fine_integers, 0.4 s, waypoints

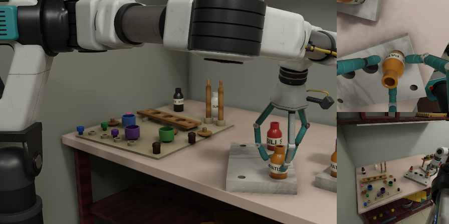R 130 -615 70, 18 8 -98, -60 80 -4, 51, tips 0 -32 199, 28 16 199, -28 16 200. Base. Camera -901 -482 467, 96 12 -26, 12 -99 -3
13011,-61509,7000,-9381,27966,245,5130,0,-3182,19918,2761,1566,19905,-2838,1602,19976,0,0,0

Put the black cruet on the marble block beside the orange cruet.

13438,-61295,13376,-9383,27965,244,5196,0,-3216,19916,2810,1536,19897,-2852,1623,19970,3,0,0
